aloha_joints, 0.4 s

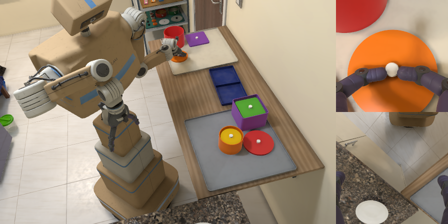R joints 127 27 -103 109 -84 32 80, 352 -209 1242, 0 0 -100, 0 100 0, 126, tips 0 -74 146, 0 74 147. L joints -6 -10 71 110 38 -62 85, 0 646 915, -16 58 -80, 96 27 0, 12, tips 0 15 129, 0 -14 130. Torso joints 669. Base. Camera 935 -612 2095, -44 51 -74, 81 58 -9
[-0.110, -0.180, 1.247, 1.926, 0.668, -1.078, 1.490, 0.09, 0.000, 0.015, 0.129, 0.000, -0.014, 0.130, 2.218, 0.476, -1.801, 1.899, -1.463, 0.562, 1.388, 1.00, 0.000, -0.074, 0.146, 0.000, 0.074, 0.147, 0.669, 0.000, 0.000, 0.000]

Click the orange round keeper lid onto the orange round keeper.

[-0.337, -0.120, 1.029, 1.926, 0.633, -1.140, 1.808, 0.00, 0.000, 0.004, 0.123, 0.000, 0.003, 0.120, 2.218, 0.476, -1.801, 1.899, -1.463, 0.563, 1.388, 1.00, 0.000, -0.074, 0.146, 0.000, 0.074, 0.147, 0.669, 0.000, 0.000, 0.000]
